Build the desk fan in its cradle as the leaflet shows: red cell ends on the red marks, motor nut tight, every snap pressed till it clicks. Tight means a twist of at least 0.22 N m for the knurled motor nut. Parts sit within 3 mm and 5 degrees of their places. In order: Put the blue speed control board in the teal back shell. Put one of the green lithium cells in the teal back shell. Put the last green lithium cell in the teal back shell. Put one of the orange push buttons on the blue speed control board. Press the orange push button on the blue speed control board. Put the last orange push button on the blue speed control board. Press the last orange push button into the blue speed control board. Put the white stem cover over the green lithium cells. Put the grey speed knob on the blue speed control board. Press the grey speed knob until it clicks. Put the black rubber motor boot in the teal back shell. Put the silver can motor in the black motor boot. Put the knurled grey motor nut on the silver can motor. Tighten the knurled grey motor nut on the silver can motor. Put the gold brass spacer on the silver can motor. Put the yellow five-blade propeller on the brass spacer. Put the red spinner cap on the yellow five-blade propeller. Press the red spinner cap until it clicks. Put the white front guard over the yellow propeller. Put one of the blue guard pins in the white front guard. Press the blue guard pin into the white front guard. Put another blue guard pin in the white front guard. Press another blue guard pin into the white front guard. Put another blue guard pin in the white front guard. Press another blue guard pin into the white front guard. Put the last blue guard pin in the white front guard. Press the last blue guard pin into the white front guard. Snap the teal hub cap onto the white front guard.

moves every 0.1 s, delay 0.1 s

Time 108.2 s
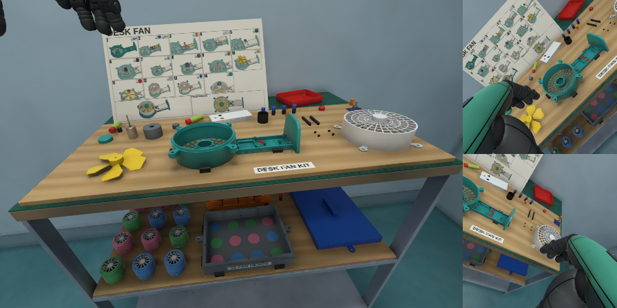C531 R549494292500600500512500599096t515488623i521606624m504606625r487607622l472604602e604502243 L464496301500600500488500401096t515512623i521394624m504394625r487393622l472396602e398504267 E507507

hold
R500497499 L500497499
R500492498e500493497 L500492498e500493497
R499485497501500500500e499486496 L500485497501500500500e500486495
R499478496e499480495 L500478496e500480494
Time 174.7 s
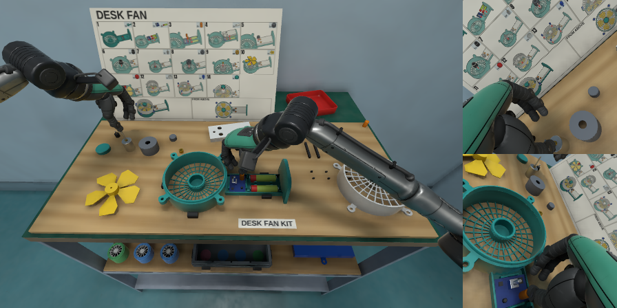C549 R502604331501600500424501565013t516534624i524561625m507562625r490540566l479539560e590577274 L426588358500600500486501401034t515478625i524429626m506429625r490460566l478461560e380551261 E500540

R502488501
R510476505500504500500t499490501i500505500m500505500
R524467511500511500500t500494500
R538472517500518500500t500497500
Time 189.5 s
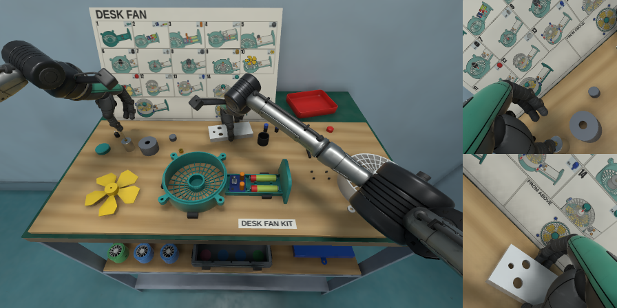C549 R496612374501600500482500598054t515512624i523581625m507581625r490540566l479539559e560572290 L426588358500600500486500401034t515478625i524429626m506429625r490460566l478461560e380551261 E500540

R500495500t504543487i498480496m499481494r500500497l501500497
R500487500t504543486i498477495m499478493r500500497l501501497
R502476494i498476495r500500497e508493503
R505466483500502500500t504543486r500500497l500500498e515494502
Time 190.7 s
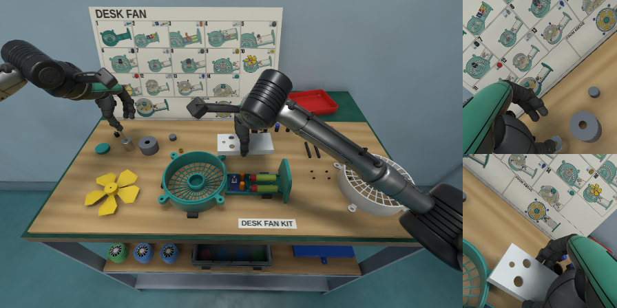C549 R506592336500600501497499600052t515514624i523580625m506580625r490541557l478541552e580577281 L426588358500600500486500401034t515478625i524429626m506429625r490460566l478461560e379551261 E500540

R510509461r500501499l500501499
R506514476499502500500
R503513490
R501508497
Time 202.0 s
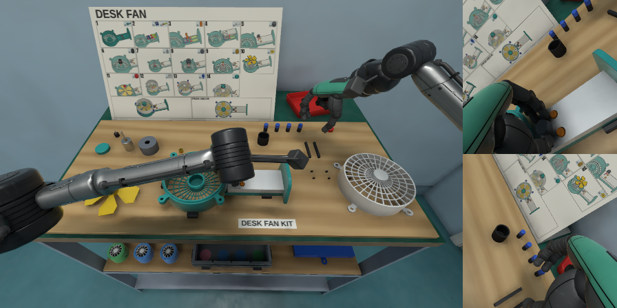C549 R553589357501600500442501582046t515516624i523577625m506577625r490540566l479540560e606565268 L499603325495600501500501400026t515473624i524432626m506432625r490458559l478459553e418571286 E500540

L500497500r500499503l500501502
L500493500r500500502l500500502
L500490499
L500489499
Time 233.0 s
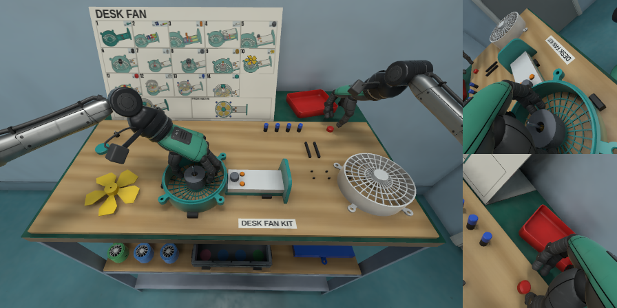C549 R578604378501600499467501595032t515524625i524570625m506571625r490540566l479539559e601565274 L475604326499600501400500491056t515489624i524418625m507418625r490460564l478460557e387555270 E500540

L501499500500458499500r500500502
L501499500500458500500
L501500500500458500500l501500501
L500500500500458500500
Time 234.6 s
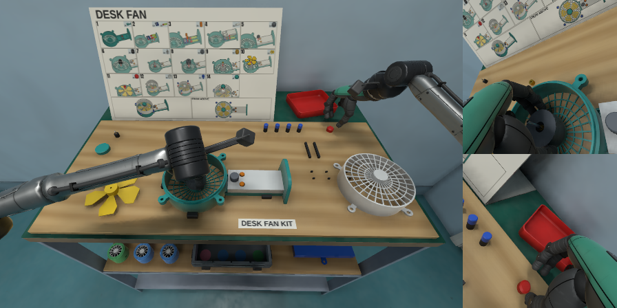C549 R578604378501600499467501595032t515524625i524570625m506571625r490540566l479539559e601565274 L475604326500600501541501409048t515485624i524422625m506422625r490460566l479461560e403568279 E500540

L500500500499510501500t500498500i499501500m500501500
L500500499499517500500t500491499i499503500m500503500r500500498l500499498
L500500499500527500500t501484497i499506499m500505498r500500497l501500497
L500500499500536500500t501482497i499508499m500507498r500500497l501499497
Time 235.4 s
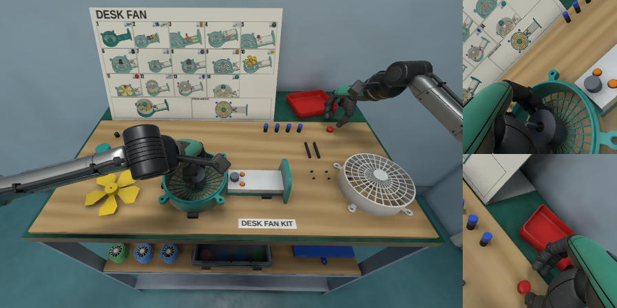C549 R578604378501600499467501595032t515524625i524570625m506571625r490540566l479539559e601565274 L475604326499600501469500405044t515483624i524424626m506424625r490460561l479460555e387559269 E500540

L500501499500542500500
L500500500500542500500r500499497l500499498
L500501500499542500500
L500501500499542499500
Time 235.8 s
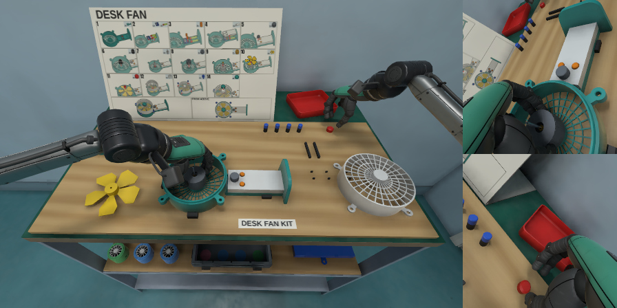C549 R578604378501600499467501595032t515524625i524570625m506571625r490540566l479539559e601565274 L475604326499600501421500438044t514483624i524424625m506424625r490459558l479459553e384554267 E500540

L500501500500542499500i499509499r499499499l500499498
L500500500500542500500
L500500500500543500500
L500501500500543500500r500498499
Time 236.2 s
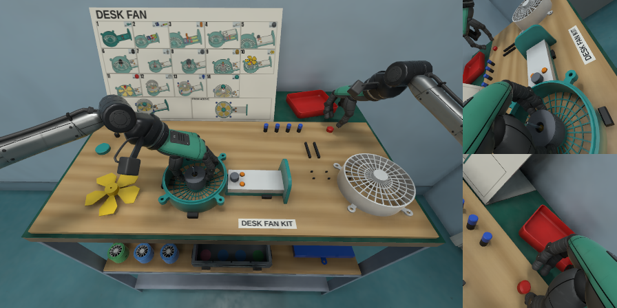C549 R578604378501600499467501595032t515524625i524570625m506571625r490540566l479539559e601565274 L475604326500600502400500492044t514483624i524424625m506424625r490458557l478458551e389556272 E500540

L500501500500543500500e524502525
L500501500500542501500
L500501500500542501500
L500501500499541501500
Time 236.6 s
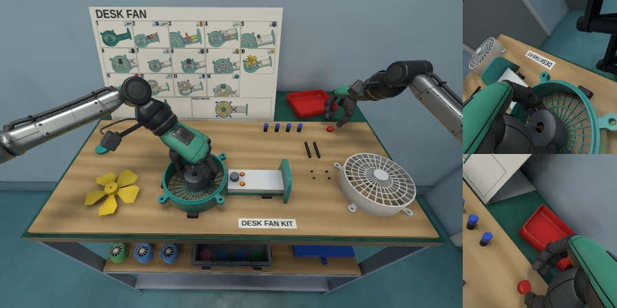C549 R578604378501600499467501595032t515524625i524570625m506571625r490540566l479539559e601564274 L475604326501600502413500549044t515483624i524425625m506424625r490457556l478458551e399556282 E500540

L500501499499534501500
L501501499500524501500t500486498i499507499m500506499
L500501499500512501500t500495500i500502500m500502500
Lt500501500i500499500m500499500
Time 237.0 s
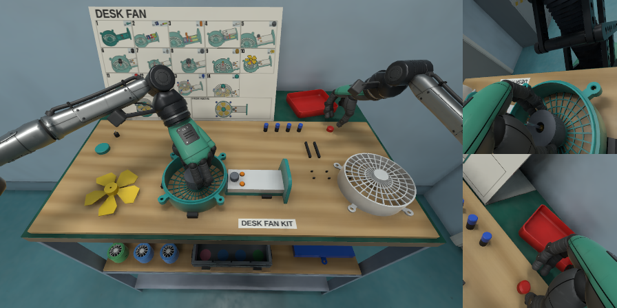C549 R578604378501600499467501595032t515524625i524570625m506571625r490540566l479539559e601564274 L475604325502600501440500580044t515484625i524425625m506425625r490457556l478458551e406556287 E500540

L500501500i500498500m500498500
Lt500501500i500498500m500497500
Lt500501500i500497500m500497500
Lt500504500i500495500m500495500r500501501l500501501
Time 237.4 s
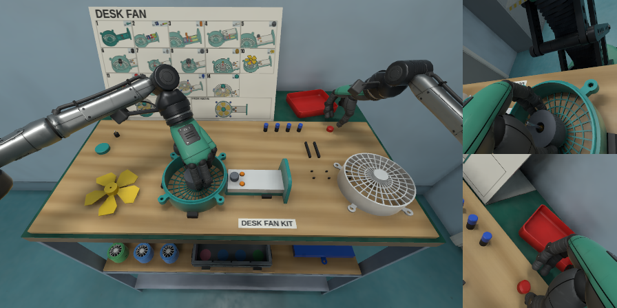C549 R578604378501600499467501595032t515524625i524570625m506571625r490540566l479539559e601564274 L475604325501600501441500581049t515486625i524423626m506422625r490457556l478458551e407556287 E500540

Lr500501502
Lt500502500m500498500r500502506l500501504
L500499499500496500500r500501504l501503505
L500499500500487500500r500501507l501501506
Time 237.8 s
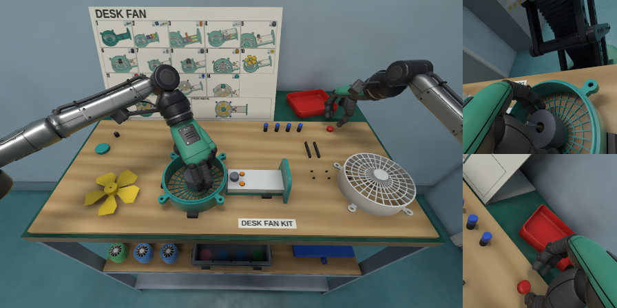C549 R578604378501600499467501595032t515524625i524570625m506571625r490540566l479539559e601564274 L475604325501600501441500581056t515489625i524418625m506418625r490459560l478460553e407556287 E500540

L500500500501476500500r500501505e481498488
L499500500501467500500r500501503l500499503
L499499499500461500500r500500502l500500502
L500499499500458499500r500500501
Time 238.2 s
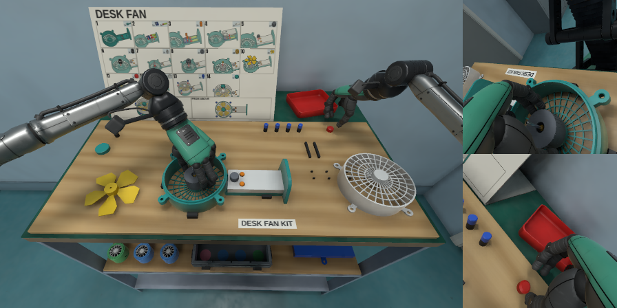C549 R578604378501600499467501595032t515524625i524570625m506571625r490540566l479539559e601565274 L475604326500600501416499555056t515489625i524418625m506418625r490460565l478460559e398556281 E500540

L500500500500458499500
L500499500500458499500
L500499500500458499500e477491478
L500499499501458500500
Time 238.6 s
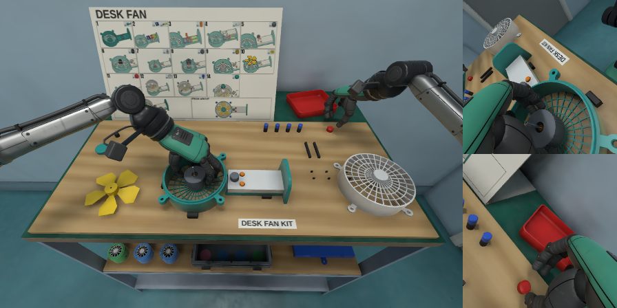C549 R578604378501600499467501595032t515524625i524570625m506571625r490540566l479539559e601565274 L475604326500600501400500499056t515489625i524418625m506418625r490460566l478461560e388555272 E500540

L500500499501458500500
L501499499500458499500
L501500500500458499500
L500500500500458500500
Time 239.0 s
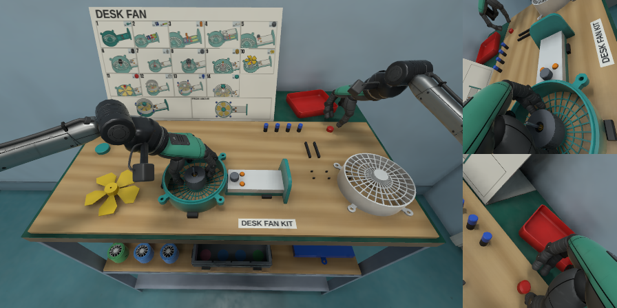C549 R578604378501600499467501595032t515524625i524570625m506571625r490540566l479539559e601565274 L475604326500600501417500444056t515489625i524418625m506418625r490460566l478461560e384553267 E500540

L500500500500457500500
L500499500500457500500
L500499500500457500500
L500500501500458500500e523515519
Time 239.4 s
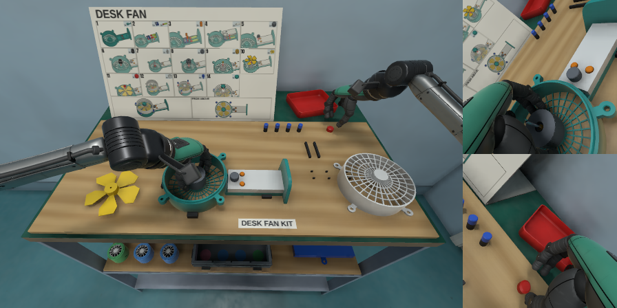C549 R578604378501600499467501595032t515524625i524570625m506571625r490540566l479539559e601565274 L475604326500600501463501407056t515489625i524418625m506418625r490460566l478461560e388559269 E500540

L500500501500458501500
L500500500500458501500
L500500499500462501500
L500500499500471501500
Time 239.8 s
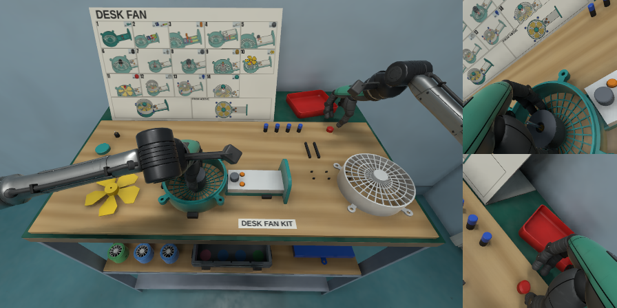C549 R578604378501600499467501595032t515524625i524570625m506571625r490540566l479539559e601565274 L475604326501600501520501402056t515489625i524418625m506418625r490460566l478461560e399566277 E500540

L500500500499482501500t500495500i500505500m500505500
hold
L499500500499499501500i500505500m500505500
L500500499500502501500t500496500i500505500m500505500
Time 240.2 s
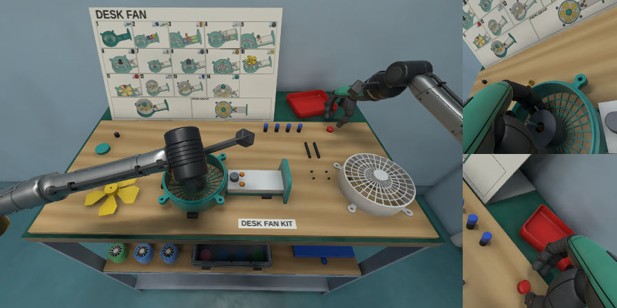C549 R578604378501600499467501595032t515524625i524570625m506571625r490540566l479539559e601565274 L475604326501600501541500409048t515485625i524422626m506422625r490460566l478461560e403568279 E500540

L500500499500506501500t500501500i500505500m500501500e495494500
L500500499500512500500t500498500i499502500m500501500
L500500499500522500500t500491499i499504499m500504499r500500498l501500498
L500500499500533500500t500483497i499507499m500508498r500500497
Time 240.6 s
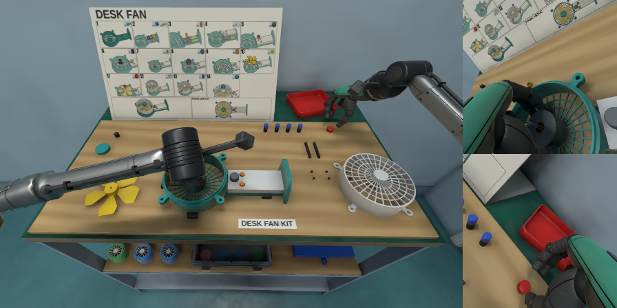C549 R578604378501600499467501595032t515524625i524570625m506571625r490540566l479539559e601565274 L475604326500600501525501403046t516484625i524424626m506423625r490460566l479461559e399565278 E500540

L500500499500540500500t500483497i499509499m500509498r500500497l501500497
L500500499500542500500t500482497i499510499m500510498r500500497
L500500499500542500500i499511498r500500497l500500498
L500500499500542500500r500500497l500500498e479481484
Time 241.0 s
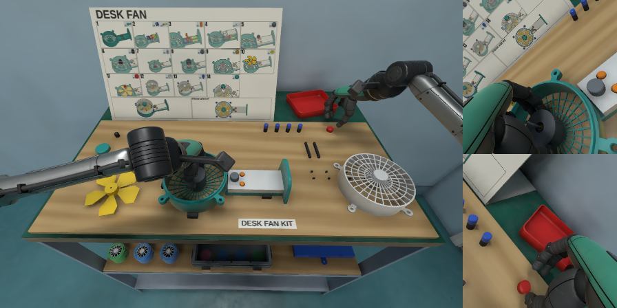C549 R578604378501600499467501595032t515524625i524570625m506571625r490540566l479539559e601565274 L475604326499600501476501403044t515483625i523424626m506424625r490460562l479461556e388559270 E500540

L500501499500542500500r500500497l500500498
L499501500499542500500
L499500500499543499500i499509498r500499497l500499498
L499501500500543499500
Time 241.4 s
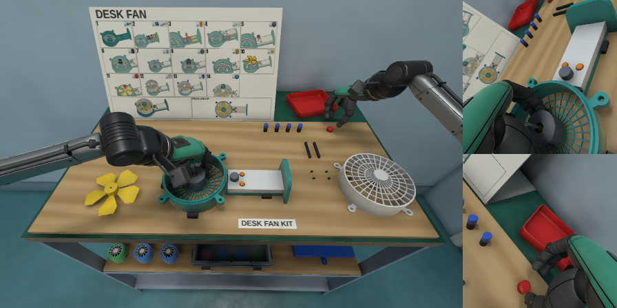C549 R578604378501600499467501595032t515524625i524570625m506571625r490540566l479539559e601565274 L475604326499600501426500432044t515483625i524425625m506424625r490460559l479460554e384553267 E500540

L499501500500542499500
L500500500500542500500t502482497r499499499l500499498
L500501500499542500500
L500501500499542500500
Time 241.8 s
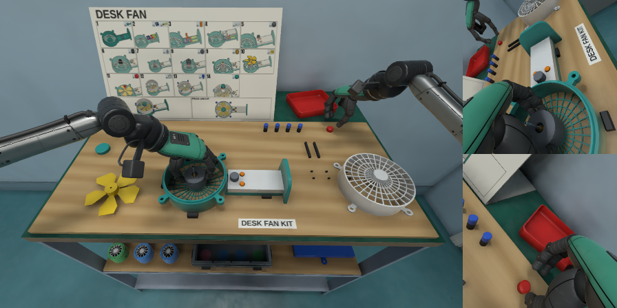C549 R578604378501600499467501595032t515524625i524570625m506571625r490540566l479539559e601565274 L475604326500600502401500485044t515484625i523425625m506424625r490459557l478459552e387554272 E500540

L500501500500543500500r500499499
L500501500500543500500e526502525
L500501500500542501500
L500501500499542501500t499482497i500509499r500499499
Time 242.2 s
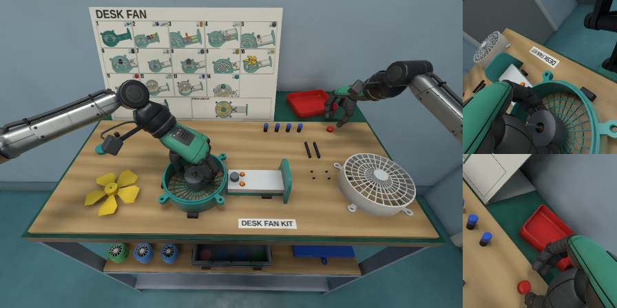C549 R578604378501600499467501595032t515524625i524570625m506571625r490540566l479539559e601565274 L475604326501600502410500543044t516484625i523425625m506425625r490458556l478459551e397555281 E500540

L500501500499538501500
L500501500500529501500
L500500500500518501500t499491499i499504500m500505499
Lt501500500i499500500m499500500
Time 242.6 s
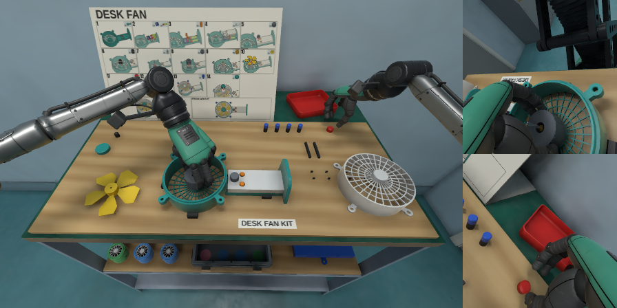C549 R578604378501600499467501595032t515524625i524570625m506571625r490540566l479539559e601565274 L475604325501600501439500579044t516484625i524425625m507425625r490457556l478459551e406555287 E500540

L501501500t500501500i499499500m500499500
Lt500501500i500498500m500498500
Lt500501500i500498500m500498500
Lt500502500i500497500m500497500
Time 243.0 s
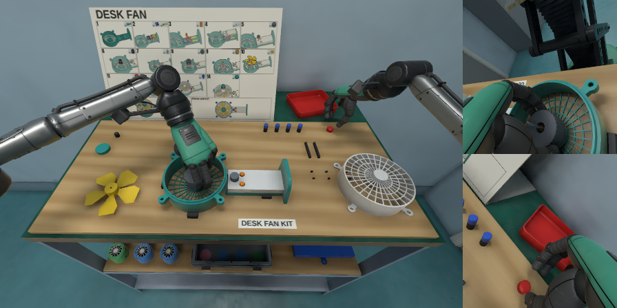C549 R578604378501600499467501595032t515524625i524570625m506571625r490540566l479539559e601565274 L475604325501600501442500581049t517486625i524423626m506422626r490457556l478459551e407556288 E500540

Lt499504500i500495500m500495500r500500503l500500502
Lr500501504l500501503
Lt499501500r500502507l501502506
L499499499500494500500l500501503
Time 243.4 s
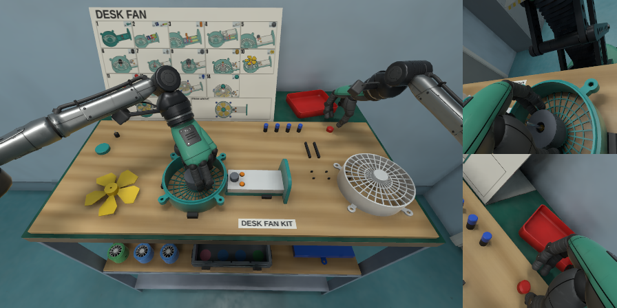C549 R578604378501600499467501595032t515524625i524570625m506571625r490540566l479539559e601565274 L475604325501600501442500581057t516490625i524418626m506418625r490458560l478460554e407556288 E500540

L500499499500486500500t499499500r500499503
L499500500500475500500r500500502l500500502e480499488
L500500500500466500500r500501503
L499500500500460500500
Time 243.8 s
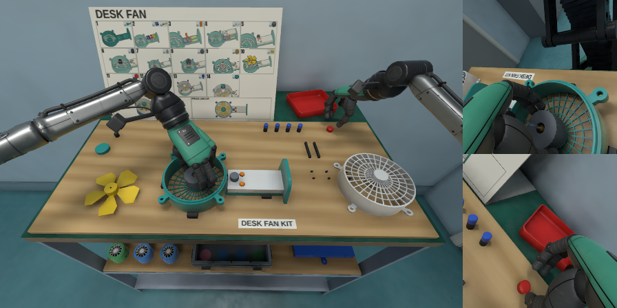C549 R578604377501600499467501595032t515524625i524570625m506571625r490540566l479539559e601565274 L475604325500600501419499559056t515489625i524418626m506418625r490459564l478460557e400555283 E500540

L500499500501458499500l501500502
L500499499501458499500
L500499499500458499500e475492476
L500499500500458499500
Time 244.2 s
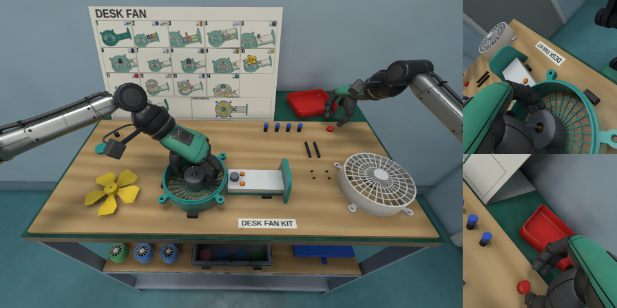C549 R578604378501600499467501595032t515524625i524570625m506571625r490540566l479539559e601565274 L475604325499600501400499505056t515489625i524418626m506418625r490460566l479460559e389554274 E500540

L500499500500458499500
L500500499500458499500
L500500499501458500500
L501500499500458500500
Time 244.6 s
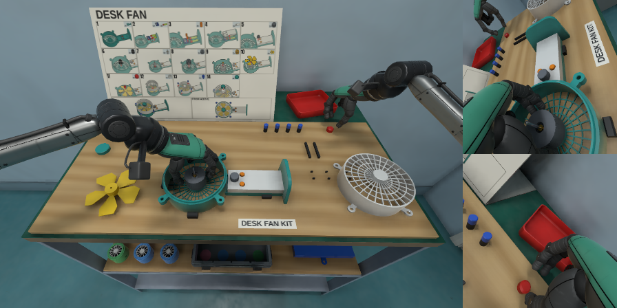C549 R578604378501600499467501595032t515524625i524570625m506571625r490540566l479539559e601565274 L475604326499600501418500442056t515489625i524418626m506418625r490460566l479460559e384552267 E500540

L501499500500458500500
L501499501500458500500
L500500501501457500500
L500500500500457500500e517514516
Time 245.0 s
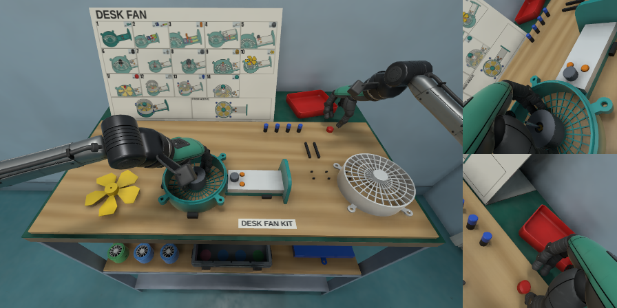C549 R578604378501600499467501595032t515524625i524570625m506571625r490540566l479539559e601565274 L475604326500600501457501410056t515489625i524418626m506418625r490460566l479460559e386556268 E500540

L500500500500457500500
L500499500500458501500
L500500500500458501500
L500500500499463501500e531514521
